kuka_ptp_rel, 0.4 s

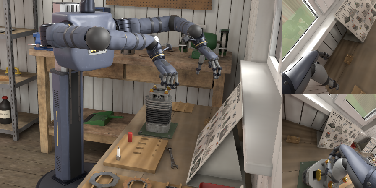R joints 95 9 -98 99 57 -87 100, 522 58 176, 0 0 -100, 99 -11 0, 1, tips 16 35 106, 19 58 108, 7 45 63, -10 43 56, -22 42 50. L joints 104 70 -104 109 70 -59 44, 555 332 208, -1 0 -100, -100 4 1, 94, tips 15 8 124, 24 -101 125, 6 -101 125, -10 -41 66, -21 -39 60. Torso joints 639. Base. Camera 1395 -1182 608, -61 74 -29, 76 65 4

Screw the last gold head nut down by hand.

R: PTP_REL {A1 -0.78, A2 -4.59, A3 0.45, A4 -4.87, A5 2.44, A6 -8.91, A7 12.20}
R: GRIP(0.0)
L: PTP_REL {A1 -0.20, A2 -0.01, A3 -0.11, A4 0.01, A5 -0.22, A6 0.23, A7 0.13}
SET_torso({t1 1.9})
